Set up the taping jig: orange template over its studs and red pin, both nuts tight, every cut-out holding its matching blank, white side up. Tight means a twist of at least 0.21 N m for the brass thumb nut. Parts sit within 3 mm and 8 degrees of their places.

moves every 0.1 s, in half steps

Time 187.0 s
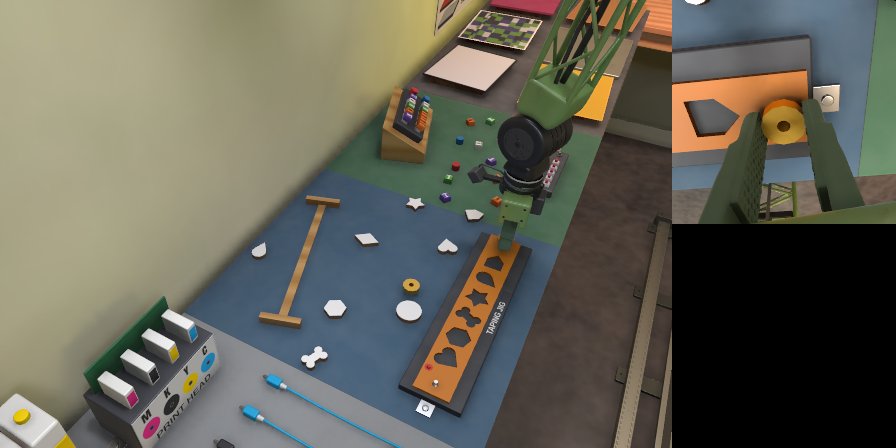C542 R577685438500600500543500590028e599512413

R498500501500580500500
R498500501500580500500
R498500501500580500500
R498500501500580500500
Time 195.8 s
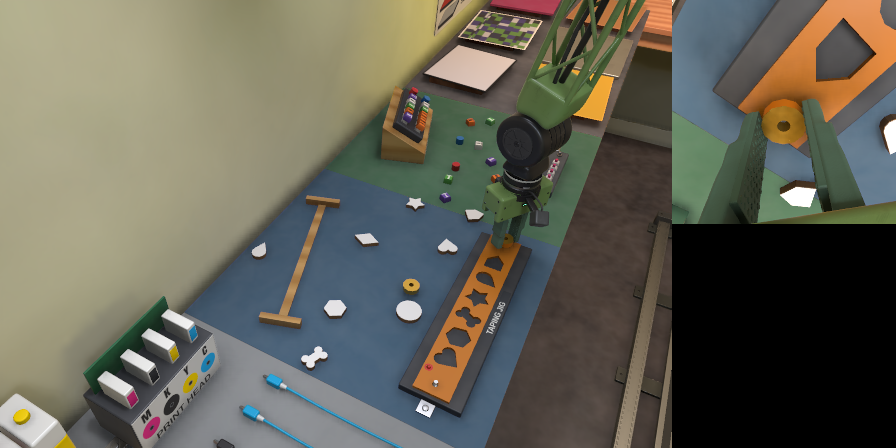C542 R576685438500600500409500457028e599512413

hold
hold
R500500500500534500500
R500500500500568500500
R500500500500578500500
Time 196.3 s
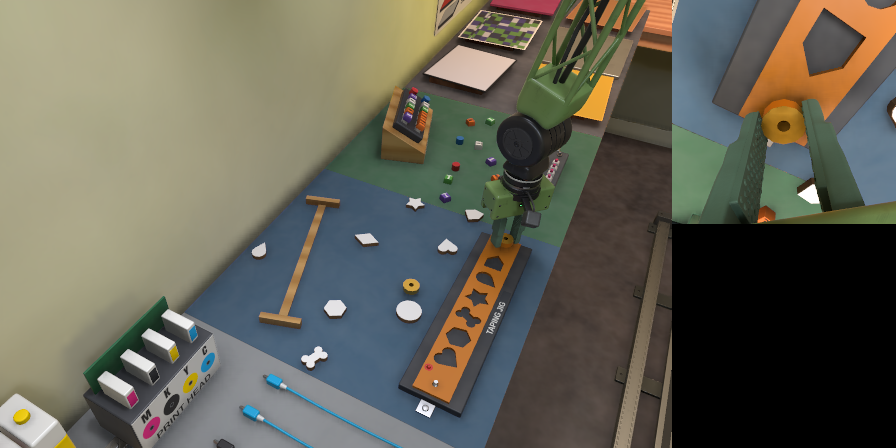C542 R576685438500600500402500481028e599512413

R500500500500580500500
R500500500500580500500
R500500500500580500500
R500500500500580500500
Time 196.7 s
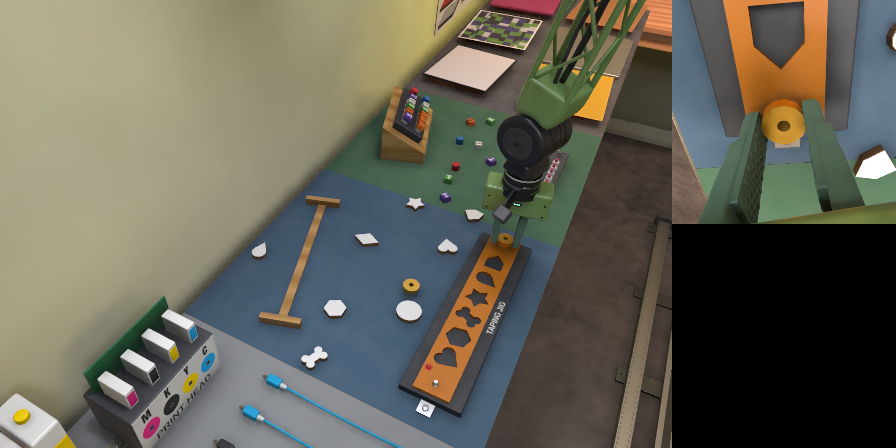C542 R576685438500600500409500541028e599512413

R500500500500580500500
R500500500500580500500
R500500500500580500500
R498500501500580500500
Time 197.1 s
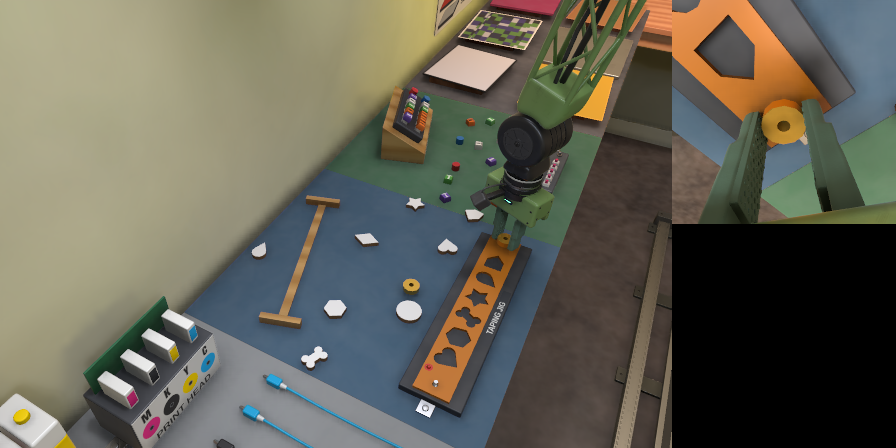C542 R577685438500600500442500582028e599512413

R498500501500580500500
R498500501500580500500
R498500501500580500500
R498500501500580500500
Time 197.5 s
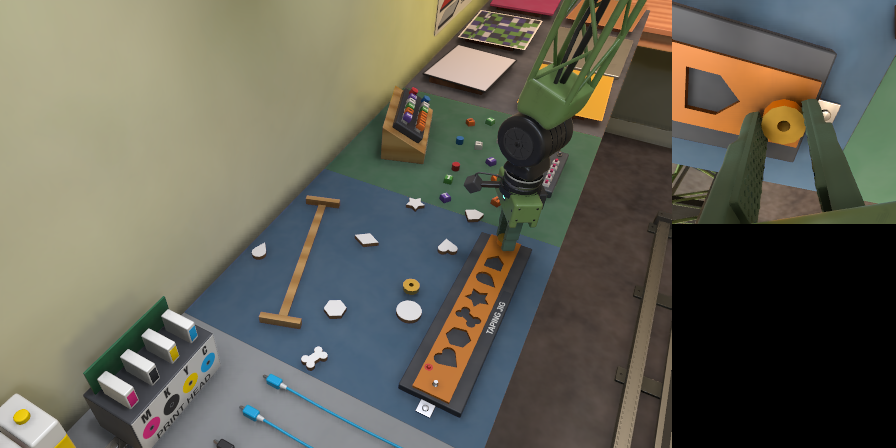C542 R577685438500600500507500600028e599512413

R498500501500580500500
R498500501500580500500
R498500501500580500500
R498500501500580500500
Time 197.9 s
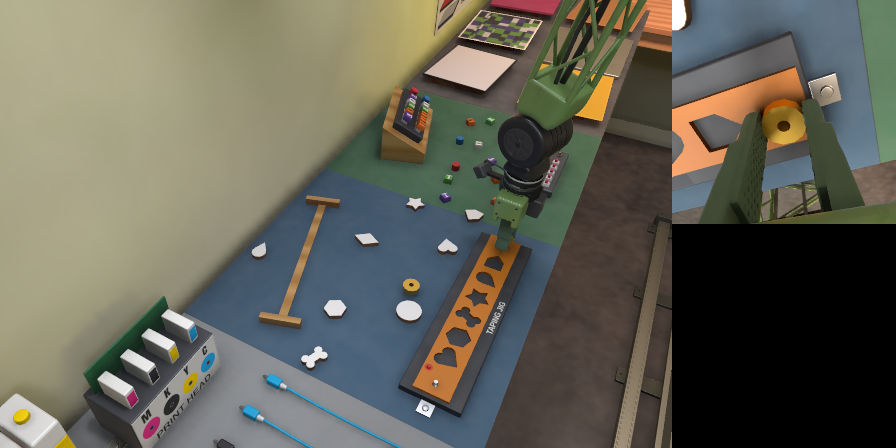C542 R577686438500600500563500578028e599512413

R500500503500580500500
R500500503500580500500
R500500503500580500500
R498500501500580500500
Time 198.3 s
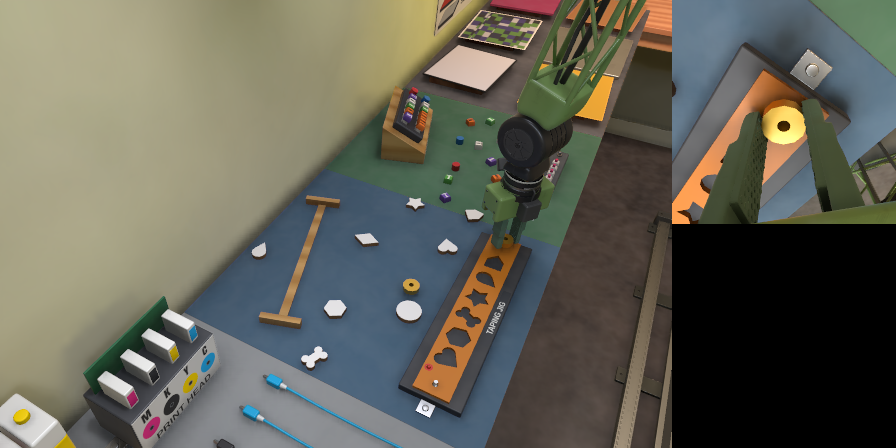C542 R576686438500600500596500528028e599512413

R500500503500580500500
R500500503500580500500
R500500503500580500500
R500500503500580500500
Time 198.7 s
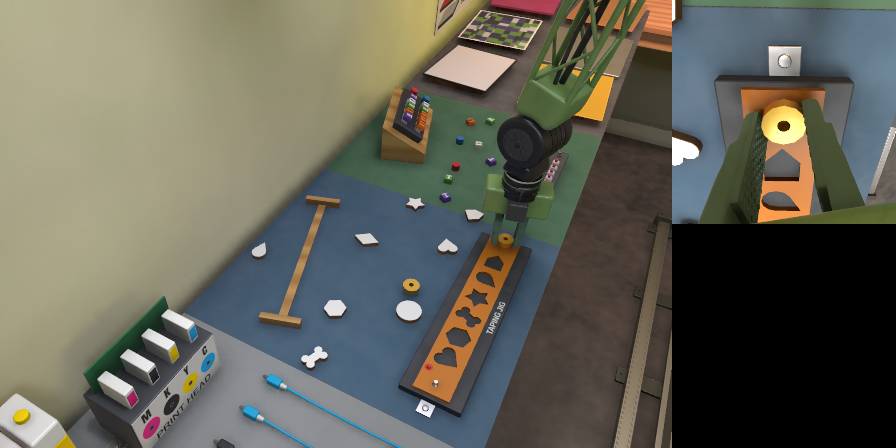C542 R576686438500600500597500475028e599512413

R500500503500580500500
R500500503500580500500
R501500502500580500500
R501500502500580500500
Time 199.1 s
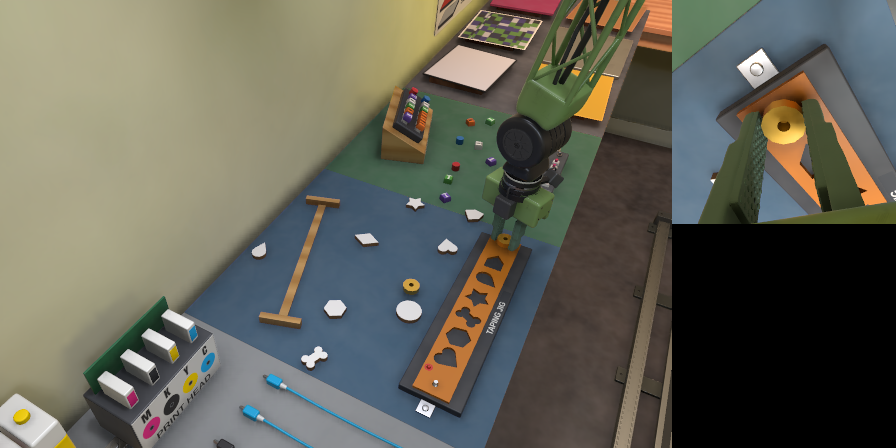C542 R576686438500600500559500419028e599512413

R501500502500580500500
R501500502500580500500
R501500502500580500500
R501500502500580500500
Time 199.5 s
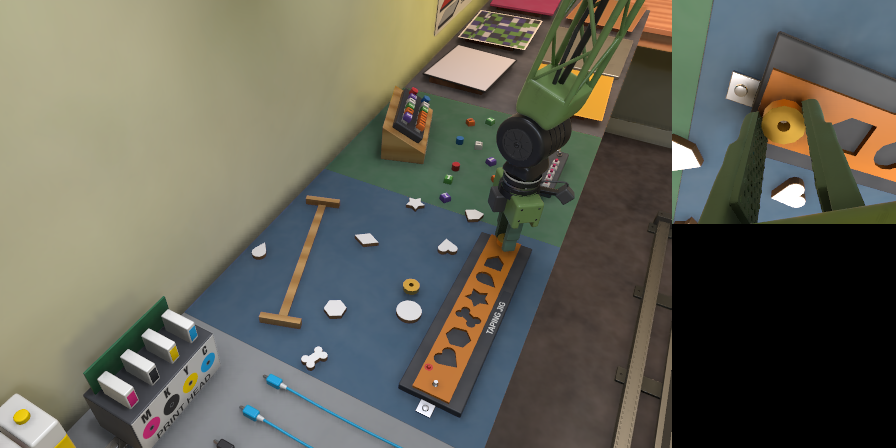C542 R576686438500600500502500400028e599512413

R501500502500580500500
R501500502500580500500
R501500502500570500500
R501500502500538500500
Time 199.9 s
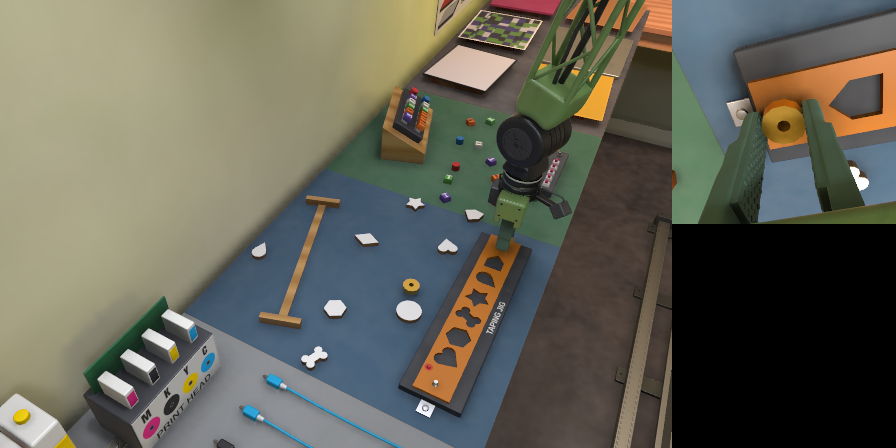C542 R576686438500600500447500415028e599512413

R501500502500512500500
hold
hold
R501500502500498500510
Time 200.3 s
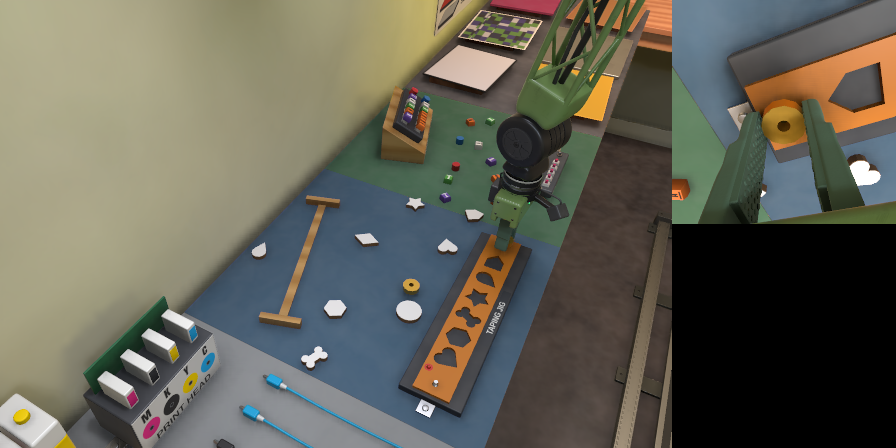C542 R576686438500600500442500418028e599512413

R501500502500498500508
R500500500
hold
R500500500500490500500
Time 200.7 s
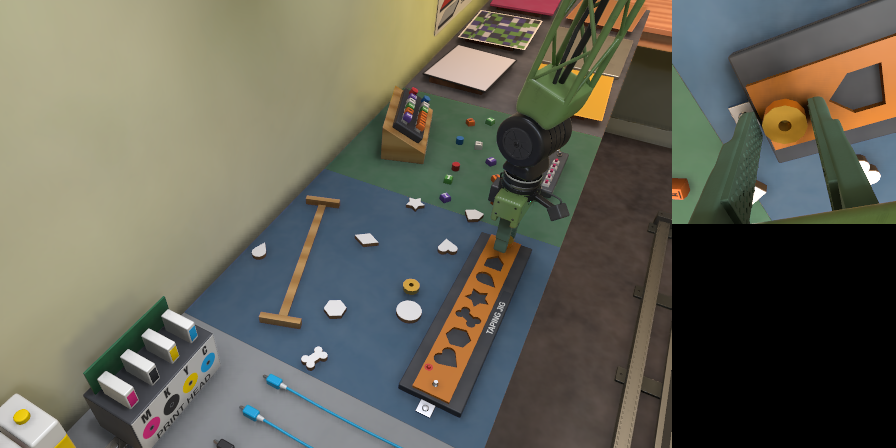C542 R576686438500600500443500418036e599512413

R500500500500460500500
R500500500500432500500
R500500500500420500500
R500500500500420500500
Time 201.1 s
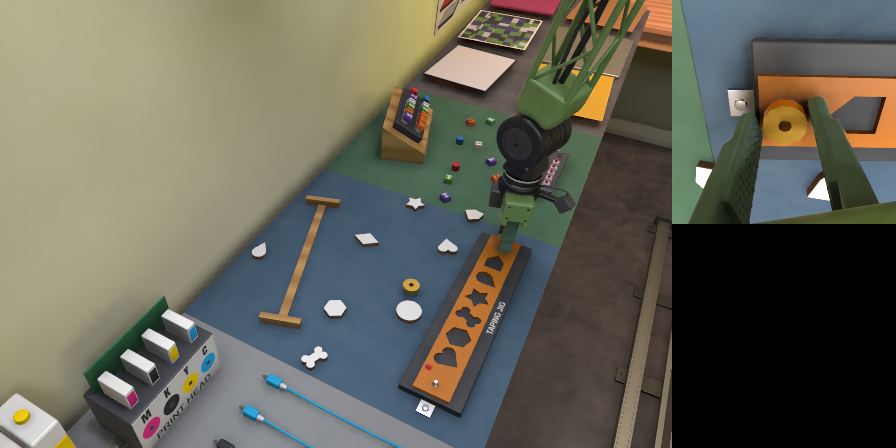C542 R576686438500600500475500403036e599512413

R500500500500420500500
R500500500500420500500
R500500500500420500500
R500500500500420500500
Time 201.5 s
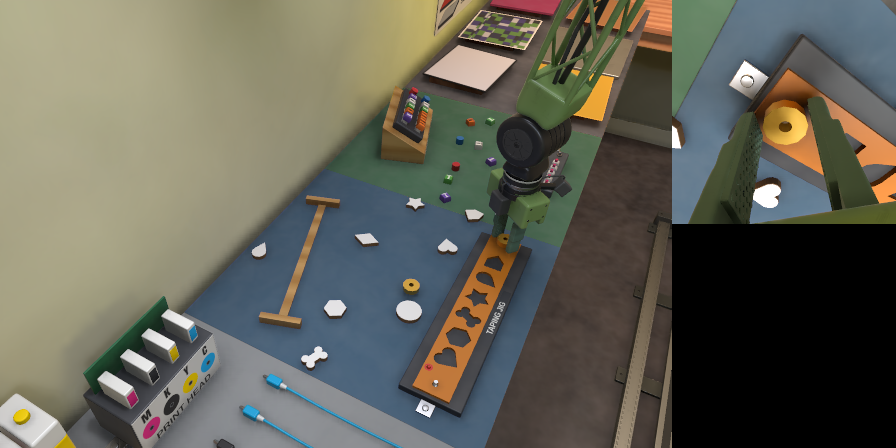C542 R576686438500600500543500410036e599512413

R500500500500420500500
R500500500500420500500
R500500500500420500500
R500500500500420500500
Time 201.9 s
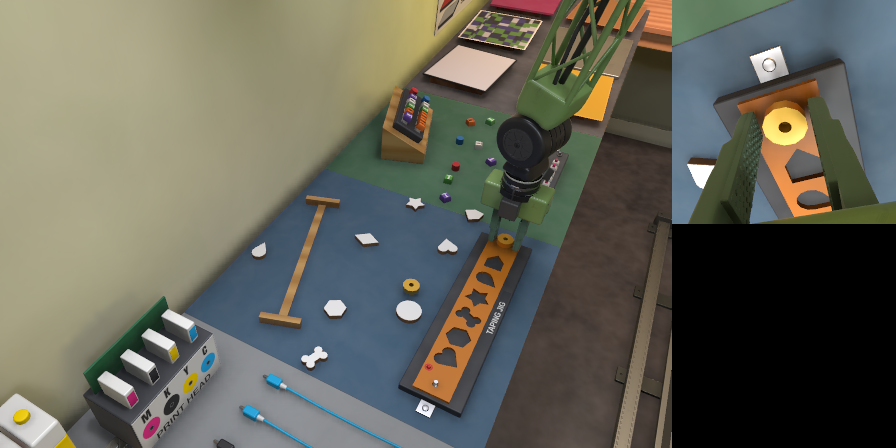C542 R576686438500600500587500450036e599512413

R500500500500420500500
R500500500500420500500
R500500500500420500500
R500500500500420500500
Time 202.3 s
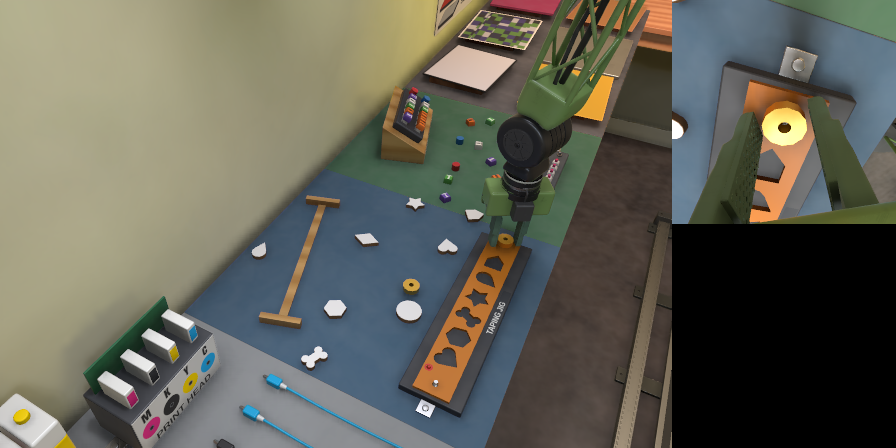C542 R576686438500600500600500509036e599512413

R500500500500420500500
R500500500500420500500
R500500500500420500500
R500500500500420500500
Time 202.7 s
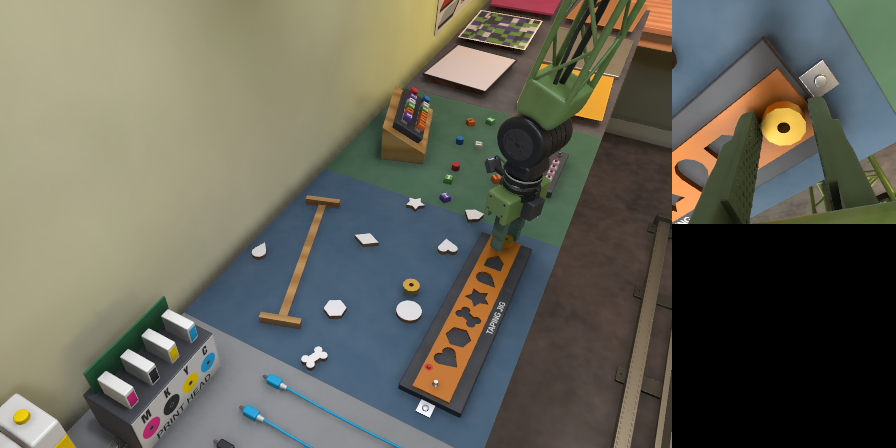C542 R576686438500600500581500559036e599512413

R500500500500420500500
R500500500500420500500
R500500500500420500500
R500500500500430500500
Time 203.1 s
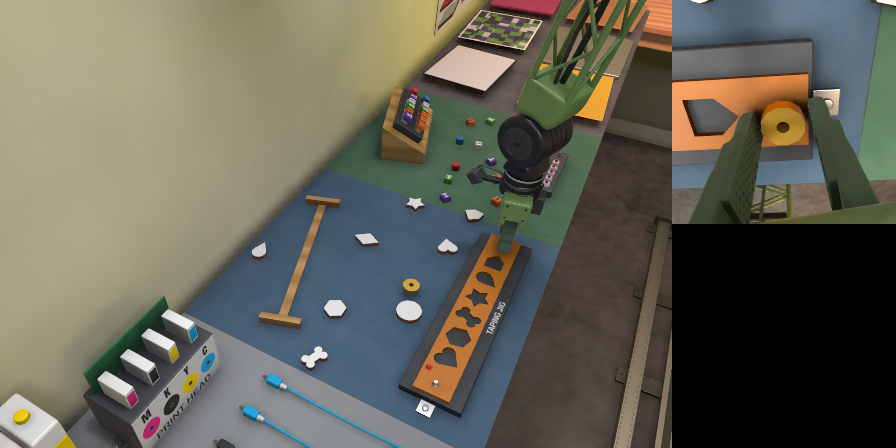C542 R576686438499600500525500597036e599512413

R500500500500462500500
hold
R500500500500498500500
hold
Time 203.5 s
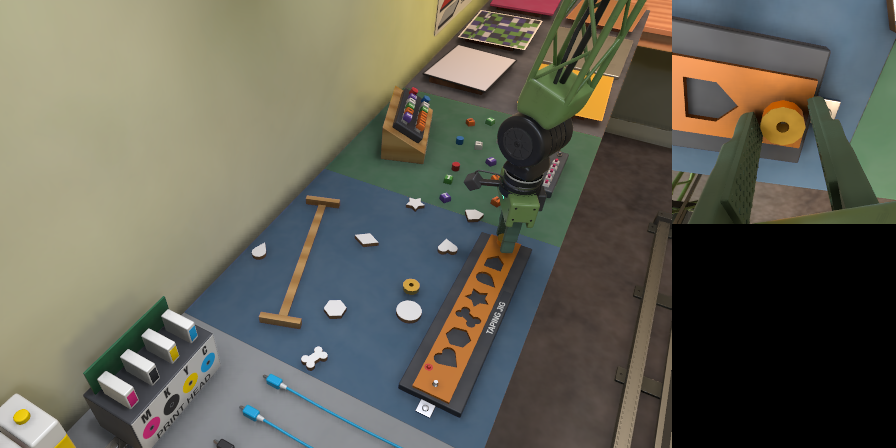C542 R576686438499600500508500600036e599512413

hold
R500500500500502500464
hold
hold
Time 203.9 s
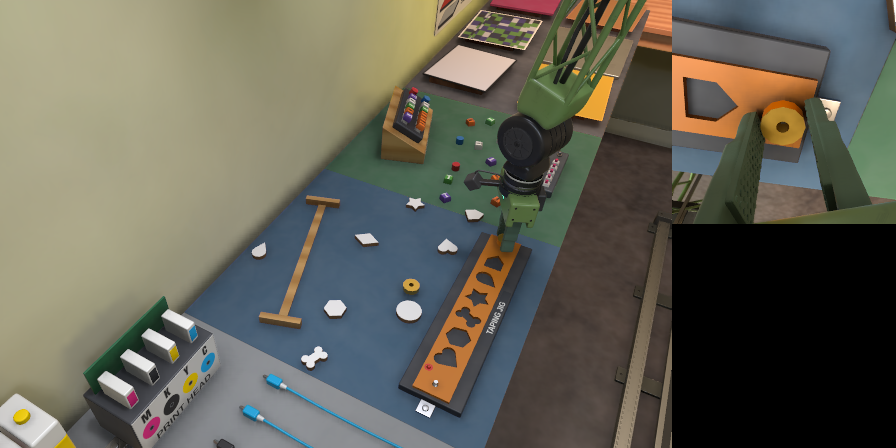C542 R576686438500600500509500600029e599512413

hold
hold
hold
hold
hold
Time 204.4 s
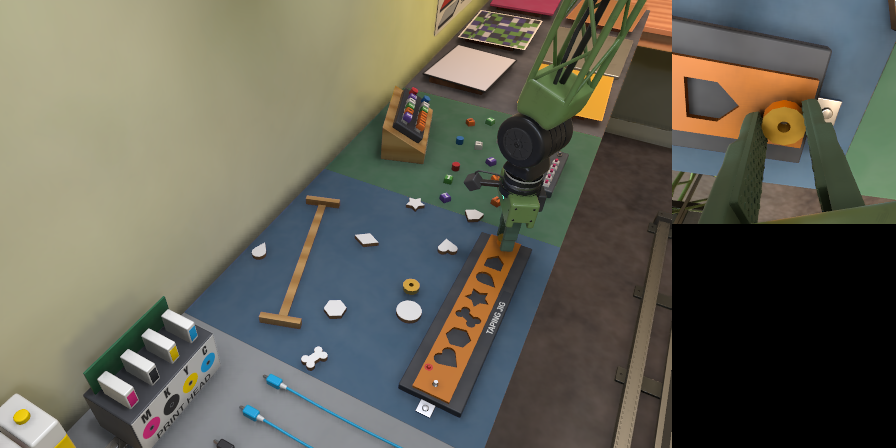C542 R576686438500600500509500600028e599512413

R501500502500532500500
R501500502500564500500
R501500502500576500500
R501500502500578500500
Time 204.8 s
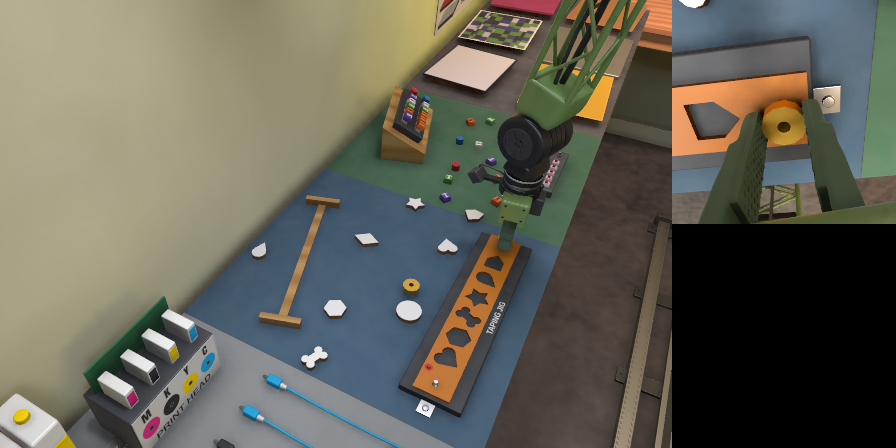C542 R576686438499600500545500589028e599512413

R501500502500580500500
R500500500499580498500
R500500500499578498500
R501500502500578500500
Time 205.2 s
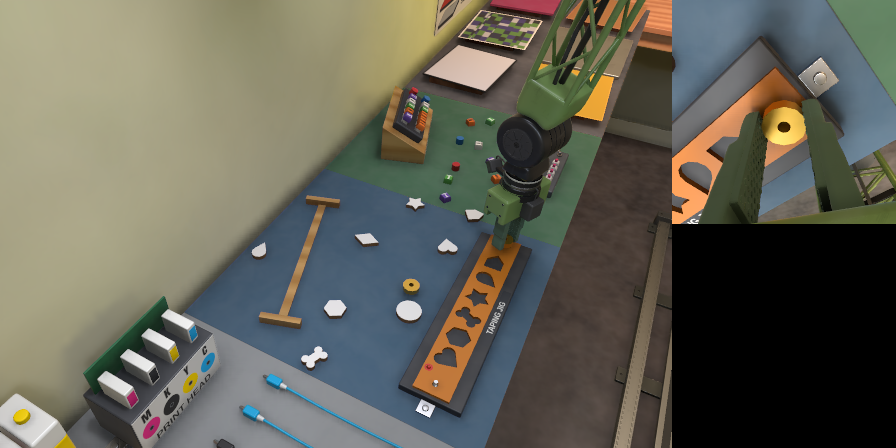C542 R576686438500600500587500549028e599512413

R501500502500578500500
R501500502500578500500
R500500500500578500500
R500500500500578500500
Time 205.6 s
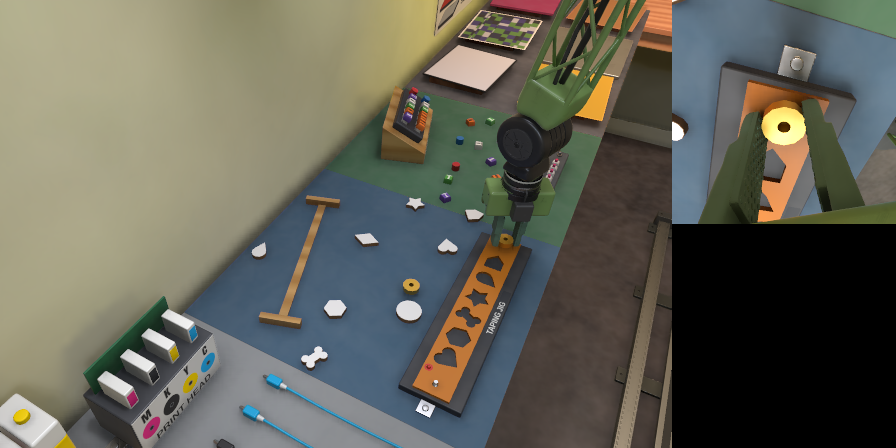C542 R576686438500600500600500492028e599512413

R501500502500576500500
R501500502500576500500
R500500500500578500500
R500500500500578500500
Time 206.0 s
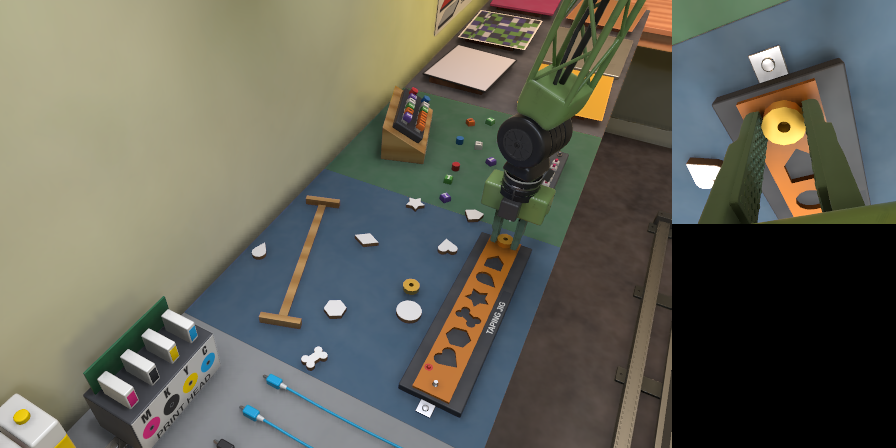C542 R576686438500600500578500438028e599512413

R500500500500578500500
R501500502500572500500
R500500500500546500500
R498500501500520500500
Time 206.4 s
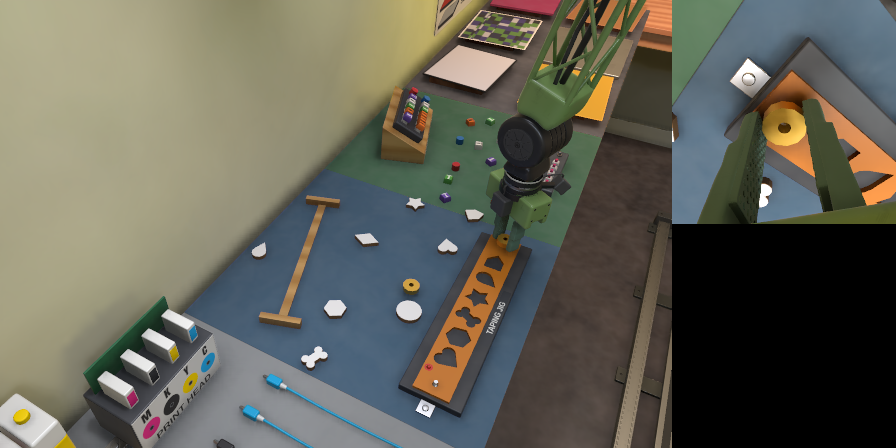C542 R577686438500600500542500409029e599512413

hold
hold
R498500501500502500511
hold
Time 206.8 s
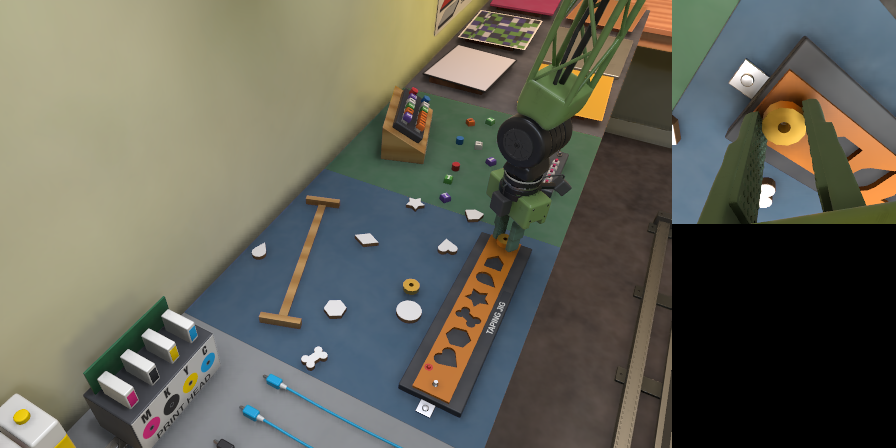C542 R577686438500600500540500408029e599512413

hold
hold
hold
hold
R495480497500490500500
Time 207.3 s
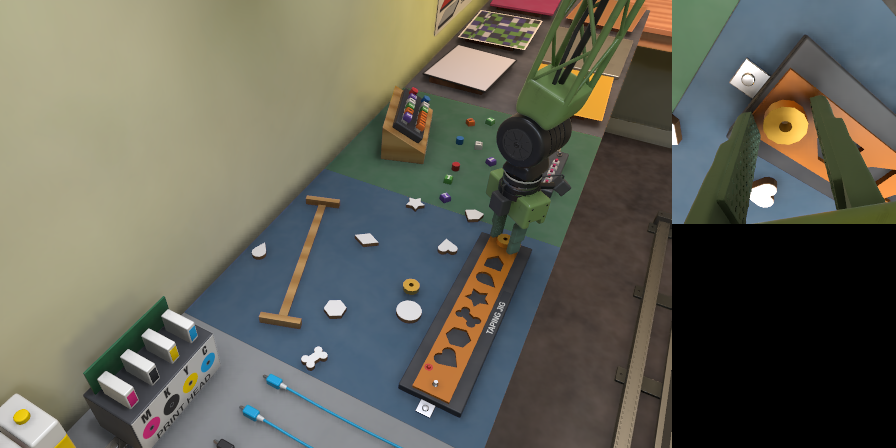C542 R576686438500600500540500408040e599512413

R483460491500480500500
R461460477500472500500
R437474469500466500500
R419486460500464500500
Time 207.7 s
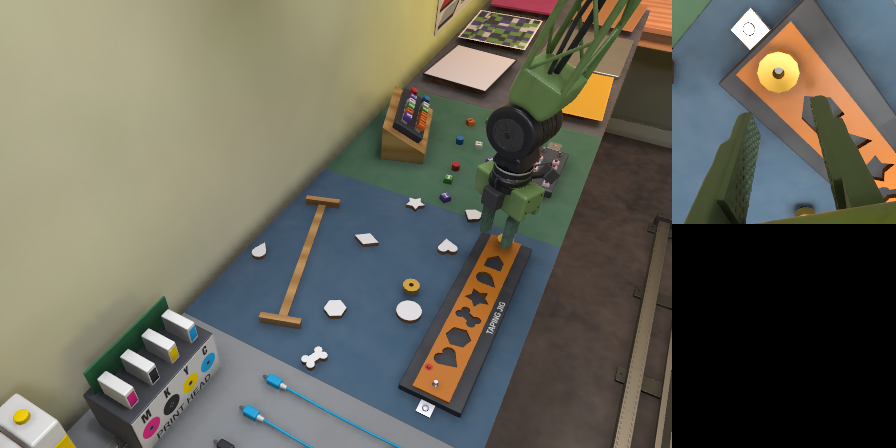C542 R568679434500600500557500418040e598508404

R411494453500464500500
R406500452500462500500
R406502452500462500500
R409502453498464501500
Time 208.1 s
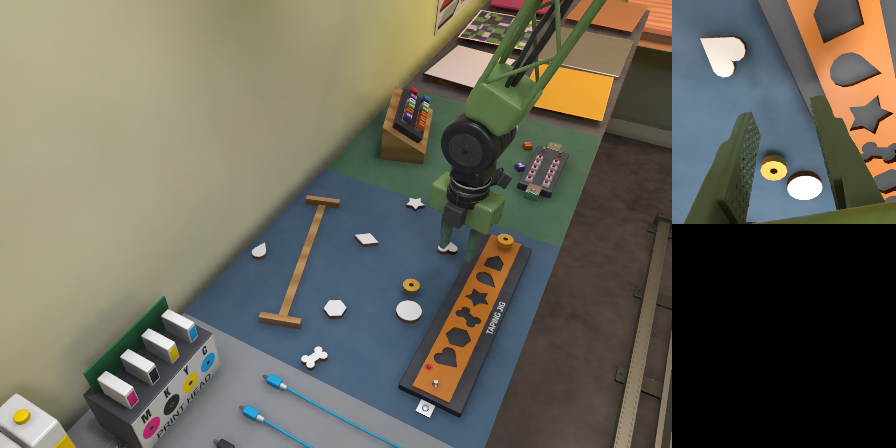C542 R548678424501600501578500437040e587510395

R414504456498464501500
R430512464498464501500
R446520471500464500500
R466530483500466500500
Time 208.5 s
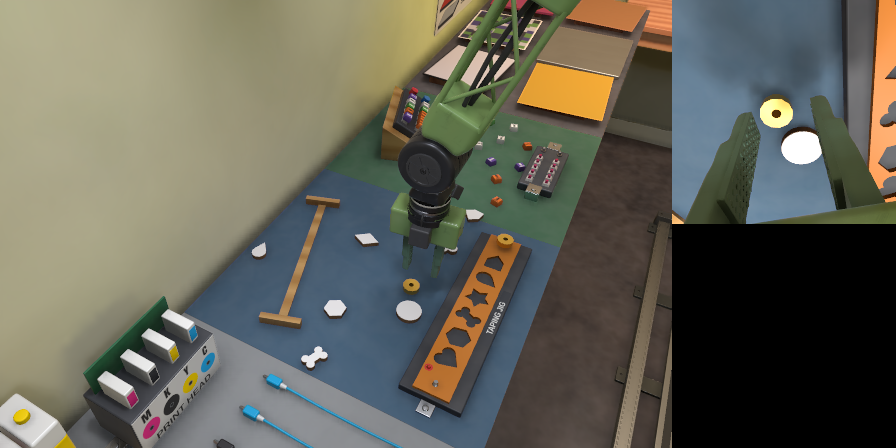C542 R534680416501600500591499458040e577514390

R483530491500472503500
R494520499500484503500
hold
hold
